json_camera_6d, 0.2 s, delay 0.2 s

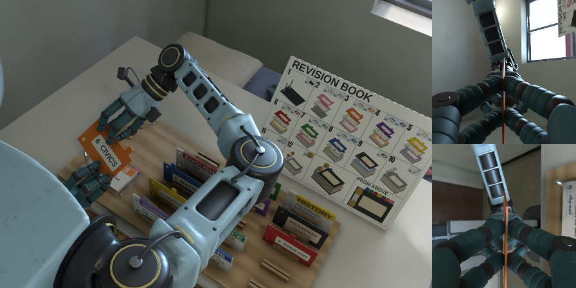R -239 -24 890, -73 66 18, 28 5 96, 0, tips 19 -5 130, 19 9 130, -19 8 131, -19 -6 131. L -253 62 890, 74 -65 -18, 27 5 96, 0, tips 19 4 130, 19 -7 130, -19 -7 130, -19 5 130. Base. Camera 897, 9 -64 -77
{"right": {"position": [-0.239, -0.024, 0.890], "rotation": [-0.627, -0.748, 0.217, 0.278, 0.046, 0.959], "gripper": 0.000, "thumb": [0.019, -0.005, 0.130], "index": [0.019, 0.009, 0.130], "middle": [-0.019, 0.008, 0.131], "ring": [-0.019, -0.006, 0.131]}, "left": {"position": [-0.253, 0.062, 0.890], "rotation": [0.617, 0.757, -0.215, 0.275, 0.050, 0.960], "gripper": 0.000, "thumb": [0.019, 0.004, 0.130], "index": [0.019, -0.007, 0.130], "middle": [-0.019, -0.007, 0.130], "ring": [-0.019, 0.005, 0.130]}, "base": [0.000, 0.000, 0.000]}

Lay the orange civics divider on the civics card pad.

{"right": {"position": [-0.239, -0.024, 0.890], "rotation": [-0.628, -0.748, 0.216, 0.278, 0.044, 0.960], "gripper": 0.019, "thumb": [0.019, -0.016, 0.130], "index": [0.019, 0.019, 0.130], "middle": [-0.019, 0.017, 0.131], "ring": [-0.019, -0.017, 0.131]}, "left": {"position": [-0.253, 0.062, 0.890], "rotation": [0.617, 0.757, -0.215, 0.275, 0.049, 0.960], "gripper": 0.000, "thumb": [0.019, -0.018, 0.116], "index": [0.019, 0.026, 0.107], "middle": [-0.019, 0.025, 0.107], "ring": [-0.019, -0.027, 0.106]}, "base": [0.000, 0.000, 0.000]}
